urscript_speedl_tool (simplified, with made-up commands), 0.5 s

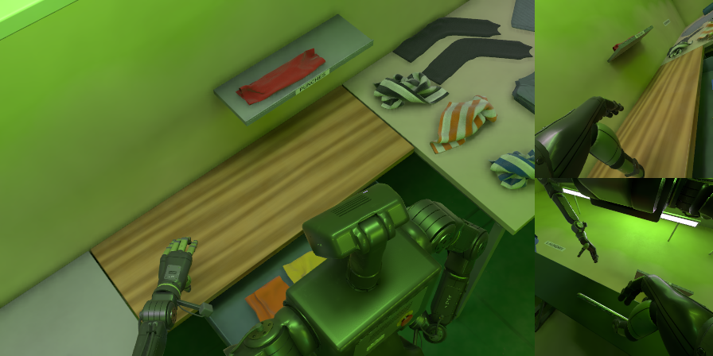R 181 1712 718, -88 27 40, -24 -96 12, 33, tips 15 23 125, 24 71 126, 6 71 125, -10 40 66, -22 39 60. L -272 1481 718, 6 88 47, -11 47 -87, 96, tips 15 12 123, 21 -106 124, 4 -106 125, -13 -107 122, -28 -103 103. Base. Camera 2433, -4 83 55, 100 5 0

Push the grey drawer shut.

right: speedl(in_tool([0.003, -0.004, 0.028, 0.00, 0.00, 0.00]), a=5)
right: rq_move(167)
right: set_thumb([0.000, 0.000, 0.000])
right: set_index([0.000, 0.000, 0.000])
right: set_middle([0.000, 0.000, 0.000])
right: set_ring([0.000, 0.000, 0.000])
right: set_little([0.000, 0.000, 0.000])
left: speedl(in_tool([0.000, 0.000, 0.000, 0.00, 0.00, 0.00]), a=5)
left: rq_move(0)
left: set_thumb([0.000, 0.000, 0.000])
left: set_index([0.000, 0.000, 0.000])
left: set_middle([0.000, 0.000, 0.000])
left: set_ring([0.000, 0.000, 0.000])
left: set_little([0.000, 0.000, 0.000])
set_base([0.000, 0.000, 0.000])
